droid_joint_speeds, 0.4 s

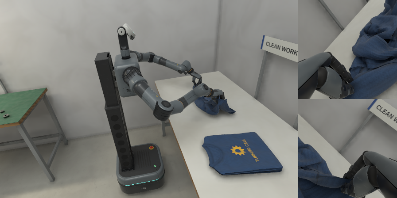R joints 32 66 -49 109 24 -37 55, 652 -218 939, 32 9 -94, 91 25 33, 0, tips 15 36 124, 24 49 124, 6 49 125, -13 46 120. L joints 49 60 -64 96 53 -43 33, 656 197 869, 1 0 -100, -92 39 -1, 1, tips 16 -35 124, 24 -52 125, 6 -53 125, -13 -48 121. Torso joints 662. Base. Camera 78 -1249 1655, 7 86 -51, 98 -14 -11

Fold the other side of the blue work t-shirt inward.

[-0.04, 0.14, 0.06, 0.12, 0.06, -0.02, 0.04, 1.00, 0.000, 0.000, 0.000, 0.000, 0.000, 0.000, 0.000, 0.000, 0.000, 0.000, 0.000, 0.000, -0.10, 0.23, 0.11, 0.25, -0.09, 0.01, 0.15, 1.00, 0.000, 0.000, 0.000, 0.000, 0.000, 0.000, 0.000, 0.000, 0.000, 0.000, 0.000, 0.000, 0.000, 0.000, 0.000, 0.000]
